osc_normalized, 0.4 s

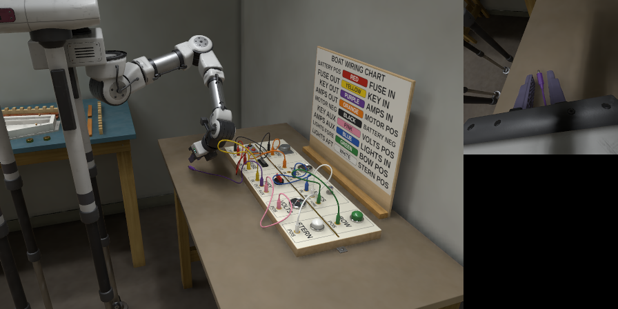R 501 -35 52, -31 65 -70, 91 42 0, 23. Base. Camera 234 -1336 700, 27 86 -43, 95 -30 -1

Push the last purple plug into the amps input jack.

[-0.047, 0.036, -0.134, 0.001, 0.002, 0.048, 0.59, 0.000, 0.000, 0.000]
